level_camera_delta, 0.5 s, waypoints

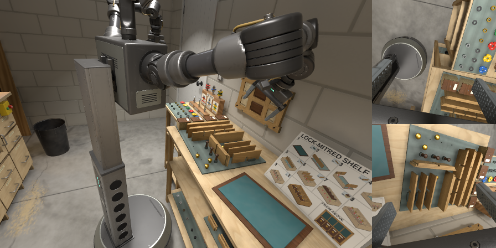R 302 232 629, -21 87 45, -64 -47 60, 110. L -212 147 1367, 0 100 0, 94 0 35, 110. Base. Camera 1519, 4 47 88, 100 -8 0

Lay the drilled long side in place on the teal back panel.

R471560625552454507500 L500500501 B500500500
